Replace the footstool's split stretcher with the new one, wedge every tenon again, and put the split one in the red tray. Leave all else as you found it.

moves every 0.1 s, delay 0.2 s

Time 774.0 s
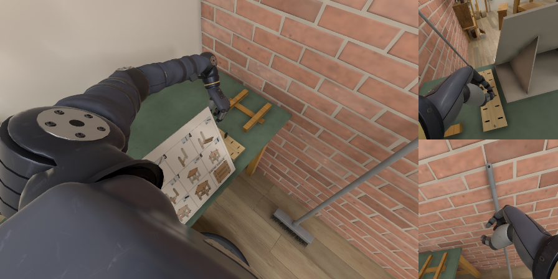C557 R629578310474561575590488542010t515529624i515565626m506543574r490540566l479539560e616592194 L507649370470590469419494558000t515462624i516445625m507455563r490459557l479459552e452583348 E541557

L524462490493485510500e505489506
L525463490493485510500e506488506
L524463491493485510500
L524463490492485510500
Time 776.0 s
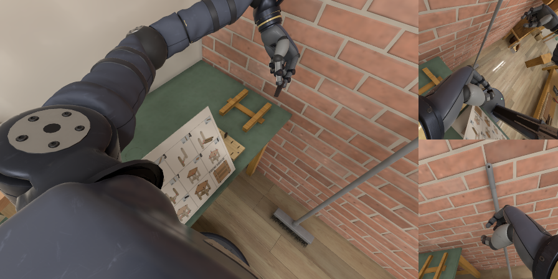C557 R629577310474561575590487542010t515529624i515565626m506543574r490540566l479539560e616592194 L549582351483547413416447488000t515462624i516445625m507455563r490457556l478458551e466563356 E541557

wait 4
Re504493496
Re510481490
Re514473487
Re515470487
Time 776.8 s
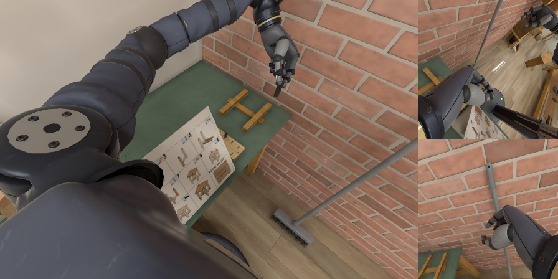C557 R629577310474561575590487542010t515529624i515565626m506543574r490540566l479539560e616591193 L549582351483547413416447488000t515462624i516445625m507455563r490457556l478458551e466563356 E541557

Re513470489
Re511471491
Re510472492
Re508474494 L499500500
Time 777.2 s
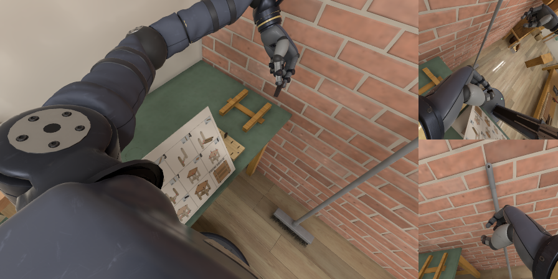C557 R629578311474561575590487541010t515529624i515565626m506543574r490540566l479539560e622579188 L549582351483547413416447488000t515462624i516445625m507455563r490457556l478458551e466563356 E541557

Re507475495
hold
hold
hold
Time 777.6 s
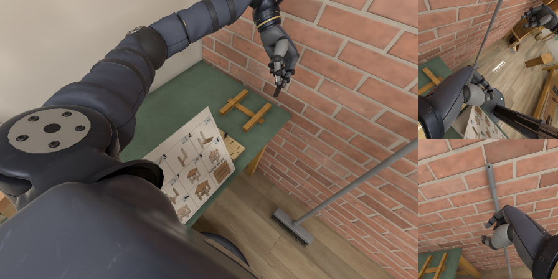C557 R629577310474561575590487541010t515529624i515565626m506543574r490540566l479539560e626568185 L549582351483547413416447488000t515462624i516445625m507455563r490457556l478458551e466563356 E541557

hold
L500500500 B500500503
B500500507
B500500514
B500500520
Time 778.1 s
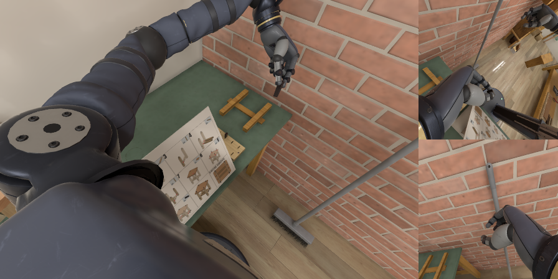C557 R629577310474561575590488541010t515529624i515565626m506543574r490540566l479539560e626567185 L549582351483547414416447488000t515462624i516445625m507455563r490457556l478458551e466563356 E541557

B500500526
R499500501 L499500501 B500500531
R499500501 B500500536
L499500500 B500500541
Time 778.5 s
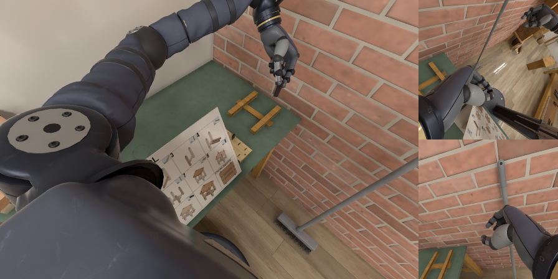C557 R629577310474561575590488542010t515529624i515565626m506543574r490540566l479539560e625567184 L549582351483547414416447488000t515462624i516445625m507455563r490457556l478458551e468563356 E541557

B500500546
B500500552
R499499501 B500500556
B500500560
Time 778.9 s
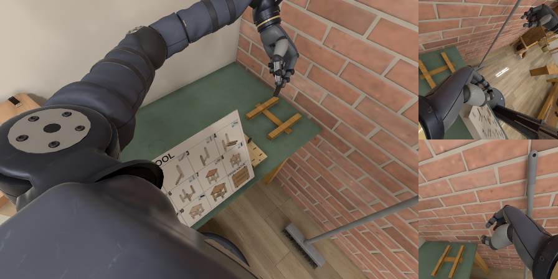C557 R629577311474561575590488542010t515529624i515565626m506543574r490540566l479539560e625567183 L549582351483547414416447488000t515462624i516445625m507455563r490457556l478458551e468563357 E541557

L499500500 B500500564
R499500500 B500500569
L499499500 B500500572
B500500575
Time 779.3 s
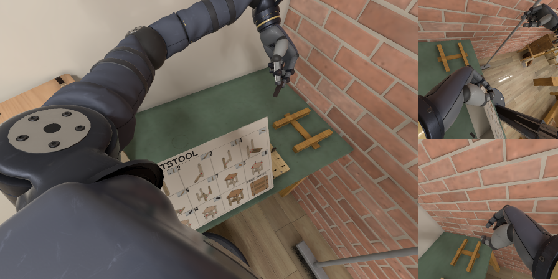C557 R629577311474561575590488542010t515529624i515565626m506543574r490540566l479539560e625567182 L548582351483547413416447488000t515462624i516445625m507455563r490457556l478458551e469563357 E541557

B500500578
L499500500 B500500581
B500500583
B500500584
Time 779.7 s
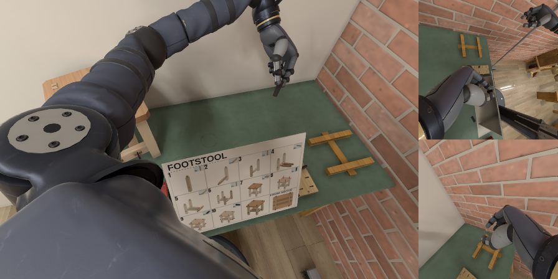C557 R629577311474561575590488542010t515529624i515565626m506543574r490540566l479539560e624567182 L548582351483547413416447488000t515462624i516445625m507455563r490457556l478458551e470563357 E541557

B500500586
B500500587
B500500588
B500500588
